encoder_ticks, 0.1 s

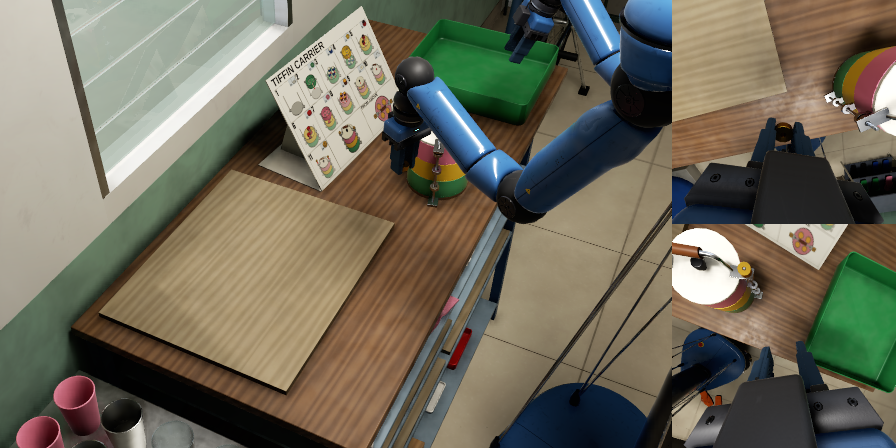R joints 14 24 102 15 -110 -58, 592 -289 1123, 30 18 -94, 76 -64 12, 34. L joints -8 22 93 0 -112 0, 563 147 1052, 6 0 -100, -14 -99 -1, 24. Torso joints 832. Base. Camera -257 1217 2122, 50 -53 -68, -72 -69 0
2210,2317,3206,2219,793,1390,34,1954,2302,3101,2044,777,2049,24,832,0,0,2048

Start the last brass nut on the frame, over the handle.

2194,2326,3188,2217,795,1302,34,1887,2324,3092,2046,781,2105,15,833,0,0,2048
